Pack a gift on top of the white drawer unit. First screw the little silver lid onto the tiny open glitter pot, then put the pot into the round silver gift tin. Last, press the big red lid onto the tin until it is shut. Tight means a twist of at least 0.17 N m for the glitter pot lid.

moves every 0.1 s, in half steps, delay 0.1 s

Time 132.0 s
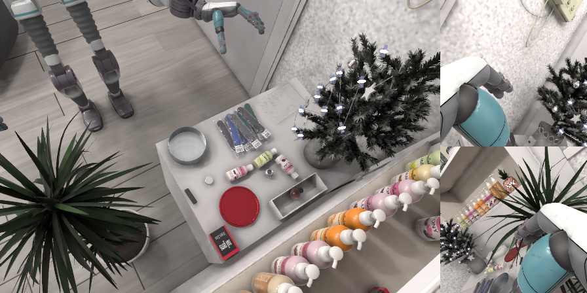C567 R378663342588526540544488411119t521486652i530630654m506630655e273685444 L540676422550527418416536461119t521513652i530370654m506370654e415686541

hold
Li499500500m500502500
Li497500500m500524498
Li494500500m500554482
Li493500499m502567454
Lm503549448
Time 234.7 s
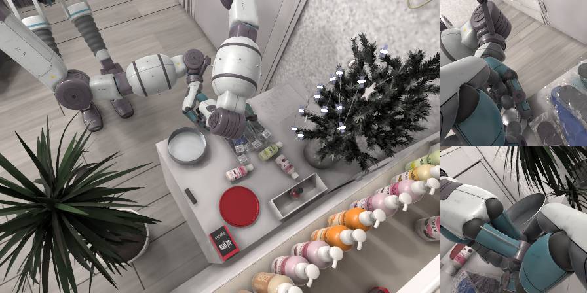C567 R519733371566538435430500429007t525538653i525575655m509555578e397722392 L519732370500600500546500411010t527463633i527420635m509444578e535649448

Rt503523492i502478492 Lt499487495i502513495
Rt502515496i501486496 L502504499t499492497i501508497
Rt501505499i501495499 Lt499497499i500503499
Rt500499500i501500500 Lt500501500i500500499
Li500499500
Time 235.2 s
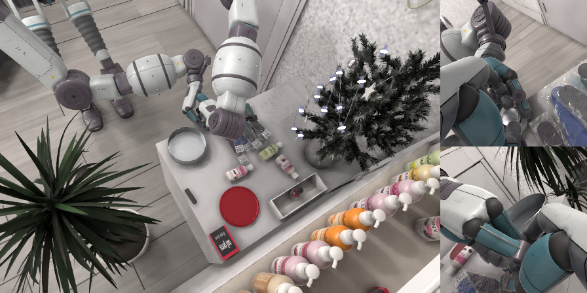C567 R519733371566538435430500429008t525537653i524576655m509555578e397722392 L519732369500600501546501411010t526463633i527420635m509444578e535649448

R500500500i500500499 L500502500t500501500
Rt500499500i500500499 Lt500501500i500499500
Rt500497500i500502500 Lt500503500i500497500
Rt499493500i499507500m500499504 Lt501504500i500497500
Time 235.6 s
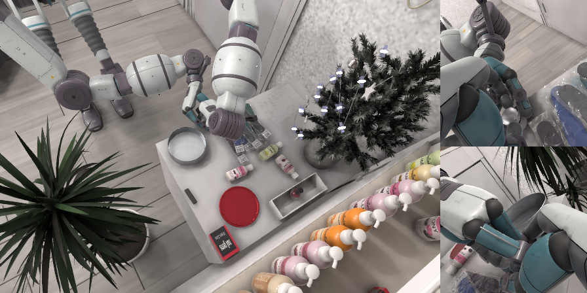C567 R519733371566538436430500428011t525535653i525578655m509555578e396722392 L519733369500600501545500411013t526464633i527418635m509444578e535649448

Rt497491500i497511500m500500507 Li500497500
Rt496492500i497508500m500500507 Lt500501500
Rt496495500i498503500m500500508 Li500498500
Rm500499506
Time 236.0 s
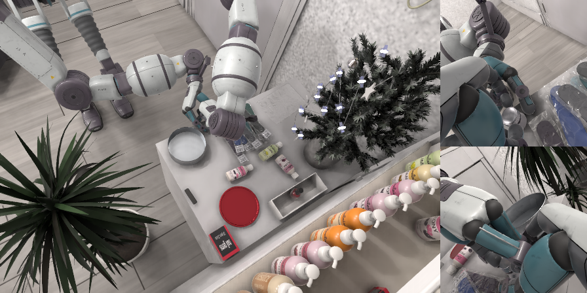C567 R519733371567538436430500428024t523527653i523587655m509555585e396722391 L519733369500600501545500411018t527468633i527415634m509444578e535649448

R498500501t497499500i500499500m500499505
R492500509m500500503
R481500518t498500500m500500503 Li499500500
R465498530500498500500t498501500e476514496 Lt499500500i499501500m500501504
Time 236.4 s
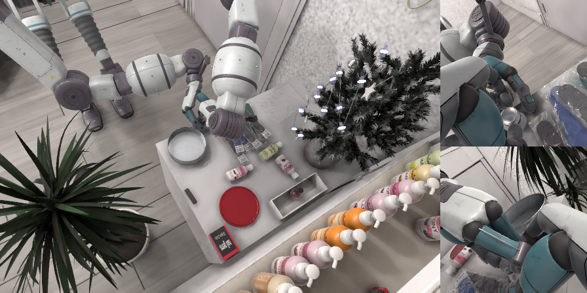C567 R518733372567538436430500428025t521525653i522587655m509554591e396722392 L519733369500600501545500411018t527468633i527414635m509444578e535649448

R452492536500496500500t498502500e464518487 Lt498501500m500502508
R435484537501488502500e442524472 Lm500502509
R418476532504480505500t501503500e420528457 Lm500501509
R403474523502472506500e397530444 Lm500500506
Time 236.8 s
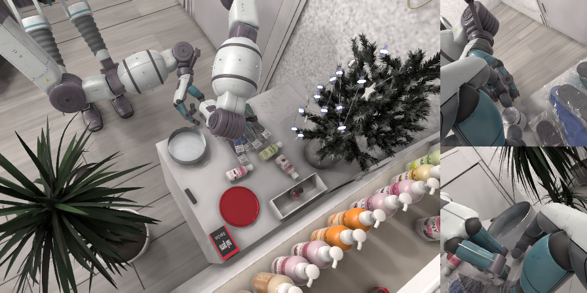C567 R509731379569539439434500425024t520526653i522587655m509554593e388726389 L519733369500600500545500411017t525468633i526415635m509446586e535649448

R396476514503468508500t502502500e372540464 Lm500500504
R391482505503468508500t501501500e349550492 Lm500500502
R392484499502468506500e341548511
R401486497502470506500e357526493
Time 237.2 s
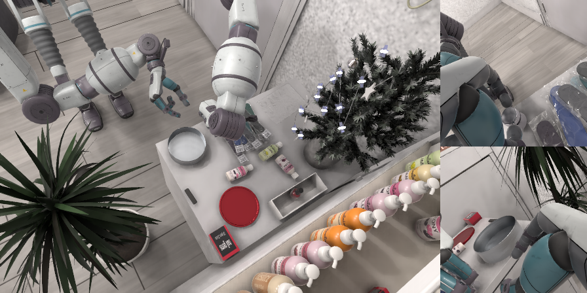C567 R488727383578545457451500413021t521529653i522587655m509554593e362734382 L519733369500600500545500411017t525468633i526415635m509446592e535649448

R413486497501474504500e383502468
R429488495501478504500e407488456
R443492496502482503500e425486460 L501502502m500500501
R458494498501486502500e444488471
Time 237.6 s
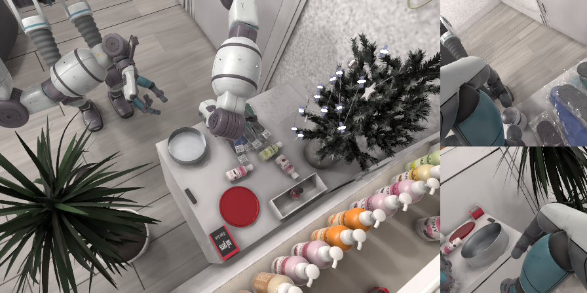C567 R470724383583549473469500405021t521529653i522587655m509554593e337737377 L519733369500600500545500411017t525468633i526415635m509446592e535649448

R469496499501490502500e458490480
R483498498
hold
hold
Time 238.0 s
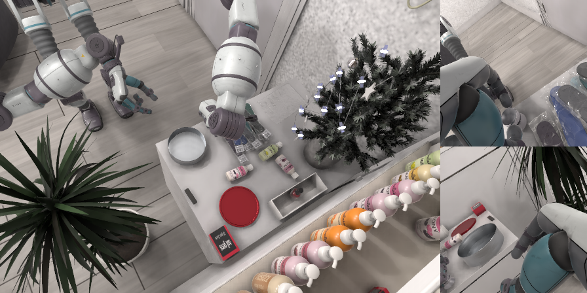C567 R463723383584550480477501403021t521529653i522587655m509554593e328735373 L519733370500600500545500411017t525468633i526415635m509446593e535649448

hold
L496502501
L492502503t500499501i500501501
Lt499496501i500504501
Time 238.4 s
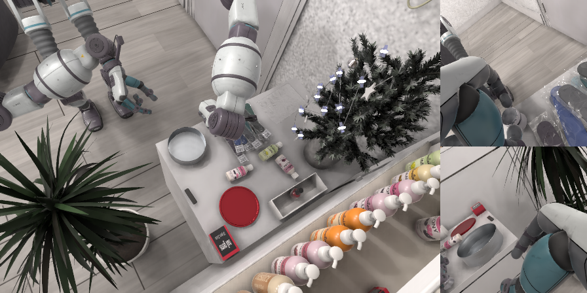C567 R463723383584550480477501403021t521529653i522587655m509554593e328735373 L519733370500600500545500411017t525468633i526415635m509446593e535649448

hold
Lt499496500i500505500
Lt500499500i501505500
Lt500501499i500502499m500500499
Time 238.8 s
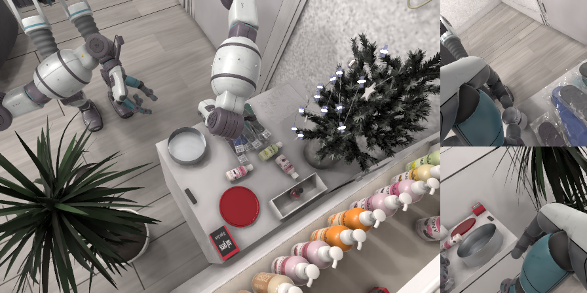C567 R463723383584550480477501403021t521529653i522587655m509554593e328735373 L518733370500600500545500411012t524465634i526419636m509446593e535649448

Lt501498498i501504498m500500497
Lt501494497i501505497m500501496
Lm500500496
Lt501493498i501507498m500500496
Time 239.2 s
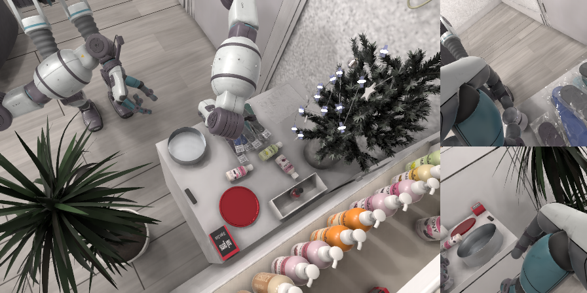C567 R463723383584550480477501403021t521529653i522587655m509554593e328735373 L518733370500600500545500411011t524465633i526421635m509446590e535649448

Lm500500496
Lm500500496
Lm500500496
L500498500
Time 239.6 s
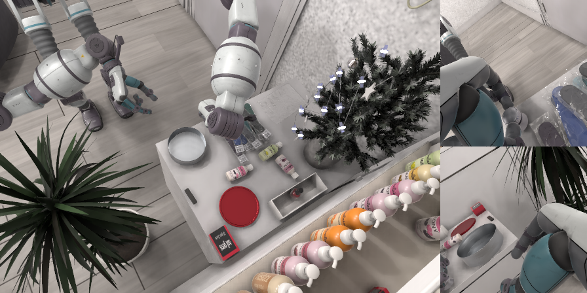C567 R463723383584550480477501403021t521529653i522587655m509554593e328735373 L518733370500600500545500411010t524465633i526421635m509446585e535649448

L500486500499496498500m500500496
L500472500499488498500
L500454500500480500500
L499442498498474501500m500499498e509476518
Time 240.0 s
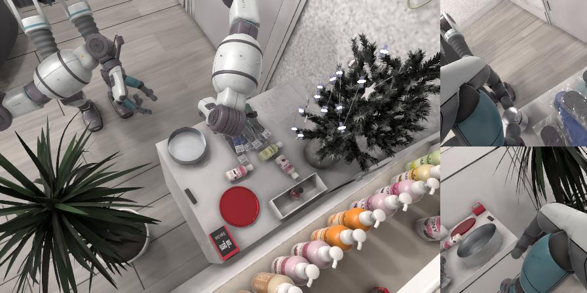C567 R463723383584550480477501403021t521529653i522587655m509554593e328735373 L518729370501600500550500413010t524464633i526421635m509446581e535648449

L493444488498462501500e508478517
L484458480500448500500e505488509
L476478470501440502500e502500509
R500500500 L471492464500436503500e502506509
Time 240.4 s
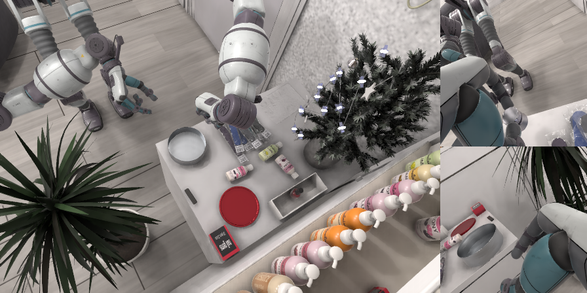C567 R463723383584550480477501403021t521529653i522587655m509554593e328735373 L516719367501600500574499433011t524464633i526421635m509445579e537644452

L469502461498436501500e502512512
L469504461498436501500e502510516
L469502461498436501500e503508520
L469502461497434502500e506506526
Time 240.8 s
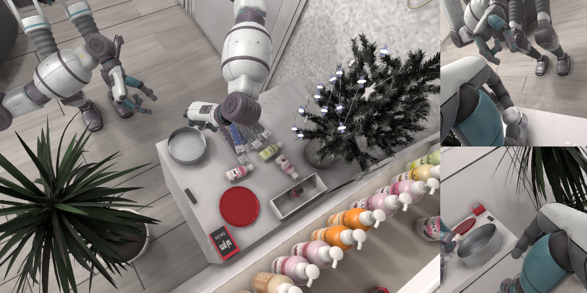C567 R463723383584550480477501403021t521529653i522587655m509554593e328735373 L510719359501600501596499473011t524464633i526421635m509445579e537646454

L469504461496436501500e505506529
L469504464496438501500e505504529
L471502467498444501500e504502525
L476502470498450501500e504500525
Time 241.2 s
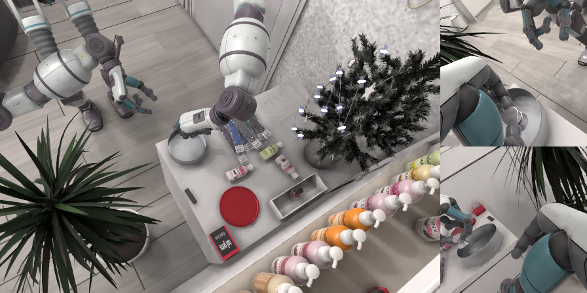C567 R463723383584550480477501403021t521529653i522587655m509554593e328735373 L504719352501600501599499513011t524464633i526421635m509445579e538646459

L480502475496458501500e503500520
L484502480496466501500e504498518
L486502486497474500500
L490502487498482501500
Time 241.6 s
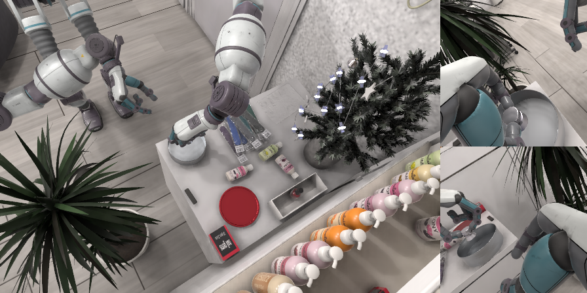C567 R463723383584550480477501403021t521529653i522587655m509554593e328735373 L500719346501600501590499543011t524464633i526421635m509445579e539646462

L495500494498490501500
hold
hold
hold
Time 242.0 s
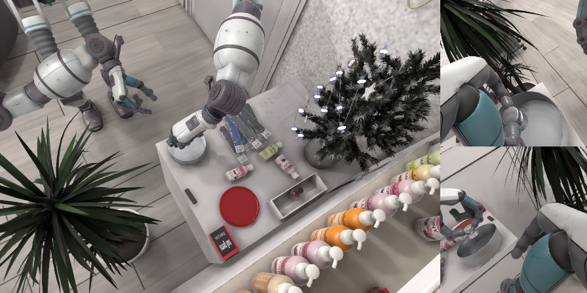C567 R463723383584550480477501403021t521529653i522587655m509554593e328735373 L498719345500600501586499551011t524464633i526421635m509445579e539646463

L499508498
L499516498
L499524498
L499528498
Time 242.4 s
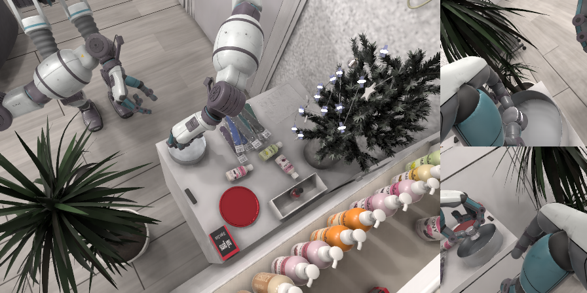C567 R463723383584550480477501403021t521529653i522587655m509554593e328735373 L498722345500600501586500551011t524464633i526421635m509445579e539647463

L499530498
L499530498
L499528498
L499522498
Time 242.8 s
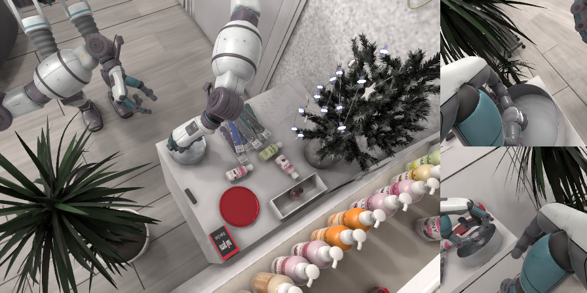C567 R463723383584550480477501403021t521529653i522587655m509554593e328735373 L498728344500600501586500551011t524464633i526421635m509445579e538650462

L500516500e499500498
L500512500
L500506500
hold
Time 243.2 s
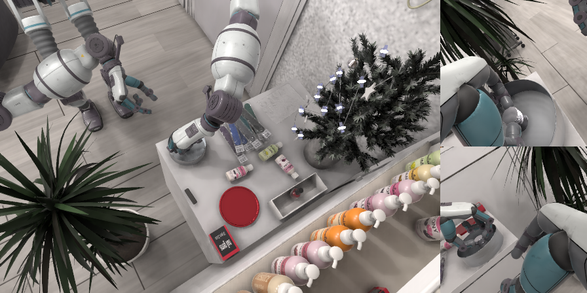C567 R463723383584550480477501403021t521529653i522587655m509554593e328734373 L498731344500600500586500551011t524464633i526421635m509445579e538651461

hold
L500500500
L500502500
L500506500
L500508500
L500508500
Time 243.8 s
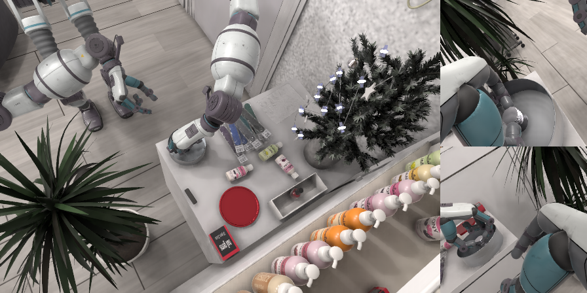C567 R463723383584550480477501403021t521529653i522587655m509554593e327734373 L498732344500600500586500551011t524464633i526421635m509445579e537651461

L500498500
L500498500
hold
hold
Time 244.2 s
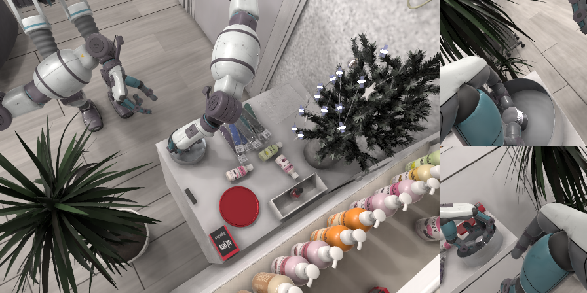C567 R463723383584550480477501403021t521529653i522587655m509554593e327734373 L498732344500600500586500551011t524464633i526421635m509445579e537651461

hold
hold
Lt501496499i501505498m500499500
Lt500499500i500501500m500499500
Lt500501500i500499500m500501500
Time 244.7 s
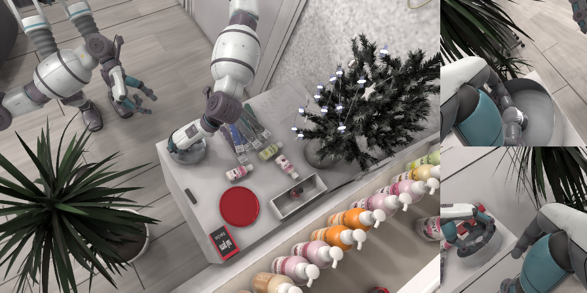C567 R463723383584550480477501403021t521529653i522587655m509554593e327734373 L498732344500600500586500551011t525465633i526421635m509445579e537651461

Lm500501500
Lt500501500i500499500
Lt500501500
Lt500504501i500497500
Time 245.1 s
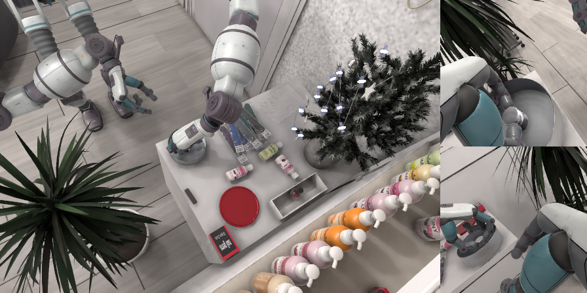C567 R463723383584550480477501403021t521529653i522587655m509554593e327734373 L498732344500600500586500551013t524466633i526419636m509445579e537651461

Lt500504500
Lm500500501
Lt500499499i499498499m500500504
L500498500
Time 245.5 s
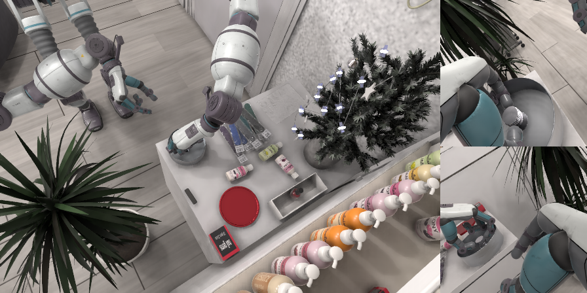C567 R463723383584550480477501403021t521529653i522587655m509554593e327734373 L498732344500600500586500551018t524470633i526417635m509445579e537651461

L500488500i499498500
L500472500
L500450500m500501504
L500434500i500501500m500500507
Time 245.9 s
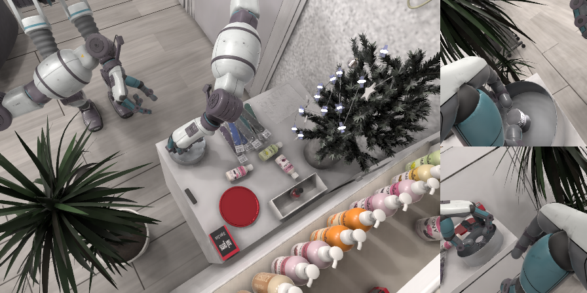C567 R463723383584550480477501403021t521529653i522587655m509554593e327734373 L498730344500600500586500551017t524468633i525415635m509445583e538650462

L500432500m500500507e507468505
L500444500m500499506
L500468500t500500501
hold
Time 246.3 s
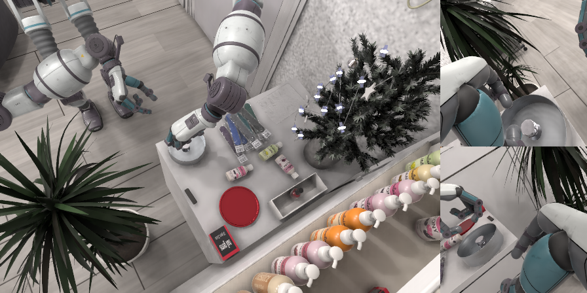C567 R463723383584550480477501403021t521529653i522587655m509554593e327735373 L498716344501600500586500551017t524468633i525416635m509446591e539645463

hold
hold
Li500499501
Lt500507507i499488505m499498508
Lt500530516i499464507m498481531
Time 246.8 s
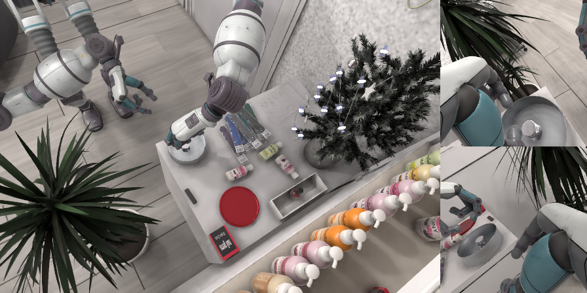C567 R463723383584550480477501403021t521529653i522587655m509554593e328735373 L498715344500600500586500551017t524468634i525416635m509445592e539645463

Lt498555511i502443501m497438547
Lt494564492i505442491m498407532
Lt496544486i505465490m499420509
Lt499524484i504481491m500455493
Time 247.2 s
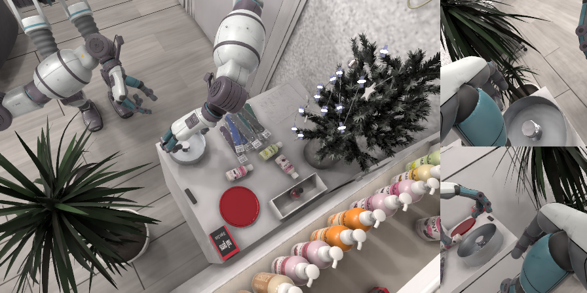C567 R463723383584550480477501403021t521529653i522587655m509554593e328735373 L498715344500600500586500551119t522520647i526360639m506390641e539645463

Lt502510491m500480492
hold
Lt500501497i500498499m500495497
Lt500501498
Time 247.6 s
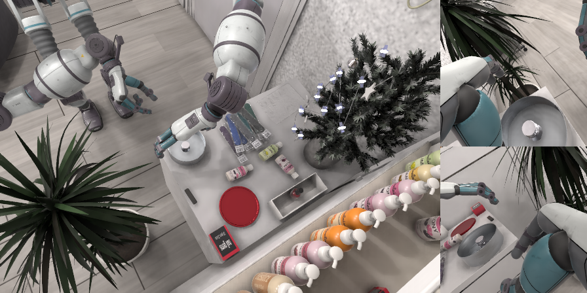C567 R463723383584550480477501403021t521529653i522587655m509554593e328735373 L498715344500600500586500551119t522544632i530341631m506341632e539645463

hold
L502500499499498498500t501498501i500502502m500502502
L510500490495496497500t500494505i500506506m500506506
L519498482491494495500t500491509i500509509m500509509
L529498472484492492500t500489510i500511510m500511510
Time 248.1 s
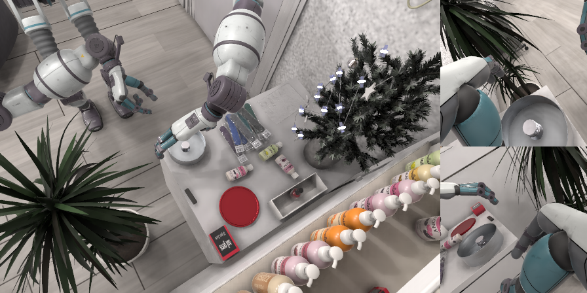C567 R463723383584550480477501403021t521529653i522587655m509554593e328735373 L499715343501600499585499552119t521542632i530342633m506342634e539645463

L535498464480490491500t500489509i500511509m500511509
L543498458477488487500t500490506i500511508m500511508e502496509
L550500450473484486500t500493504i500511508m500511508e502494509
L558500441473482486500i500511507m500511507
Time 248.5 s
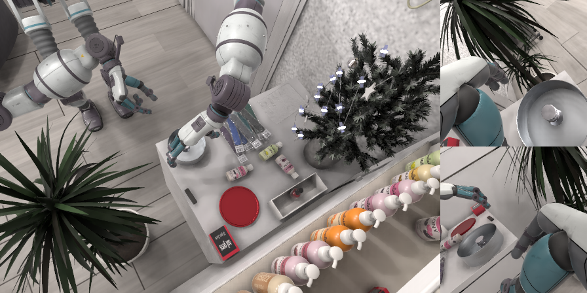C567 R463723383584550480477501403021t521529653i522587655m509554593e327735373 L506715336508599487581501558119t521529643i530355644m506355646e539645465

L562502436476480489500t500498502i500512507m500511507
L565506431482478494500t500498501i500511505m500511504
L567512427490478497500t500495503i500512503m500511502e491510456
L569516423501478504500t500492504i500511501m500511500e485508433
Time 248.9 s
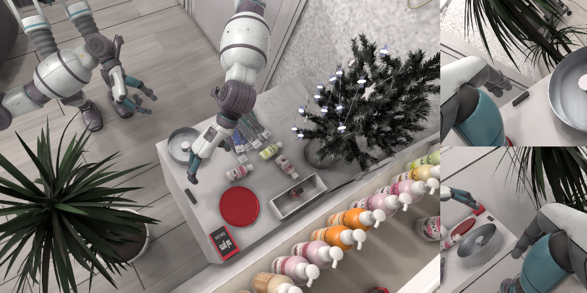C567 R463723383584550480477501403021t521529653i522587655m509554593e327734373 L519715322519595474573505569119t521524647i530369653m506369654e539646462

L566518422509478511500t500490505m500505500e479510415
L561520426515480516500t500489505i500503500m500504500e470516404
L556520432518482519500t500489503e465512401
L546518443516484518500t500491501
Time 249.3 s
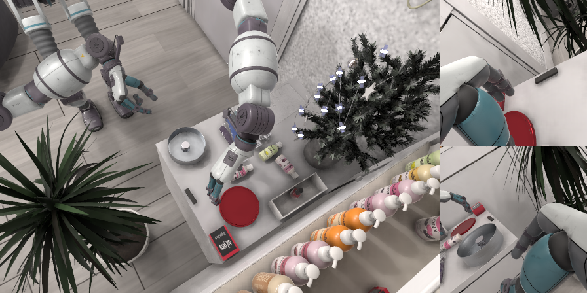C567 R463723383584550480476501403021t521529653i522587655m509554593e328735373 L533719307515597482561506579114t521514652i530380654m506378654e534649446

L540516451516486513500t500498501i500503501m500502500
L535514460514488512500t500493502i500507501m500504500
L527510466510490510500t500498500i500499500m500500501
L521508475508492507500m500499500
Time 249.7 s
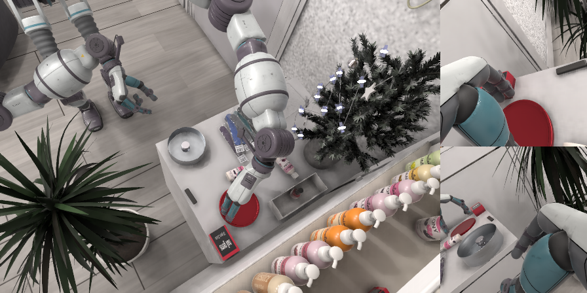C567 R463723383584550480476501403021t521529653i522587655m509554593e328735373 L542722297504600494552503585104t521507654i530383655m506381654e526651426

L514506482507494505500
hold
hold
L501500502
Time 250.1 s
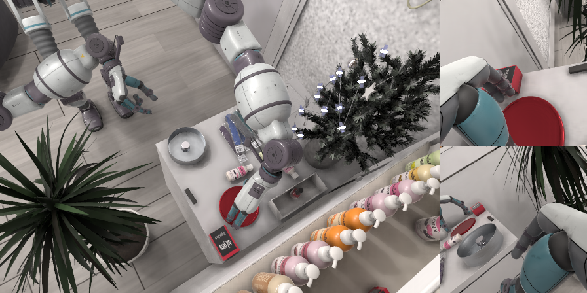C567 R463723383584550480477501403021t521529653i522587655m509554593e328735373 L544724293499600499549502587103t521504653i530380655m506381654e520652417

hold
hold
L499502498
L500508500500506500500
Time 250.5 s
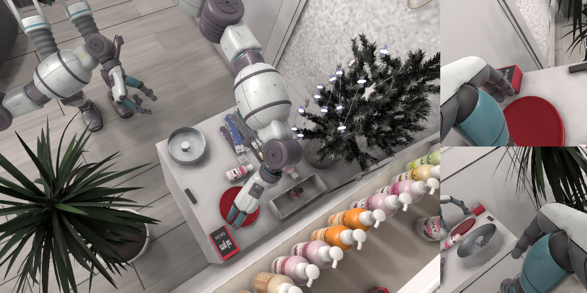C567 R463723383584550480477501403021t521529653i522587655m509554593e328735373 L545724293499600499549502587103t521504653i530380655m506381654e520652417

L500514500500510500500
L500520500502514499500
L498522501502516499500
L498520501500514500500
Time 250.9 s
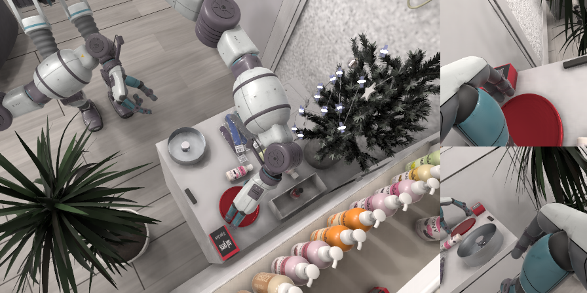C567 R463723383584550480477501403021t521529653i522587655m509554593e328735373 L545727293500600499555501583103t521504653i530380655m506380654e517654414

L498514501500510500500
hold
hold
hold
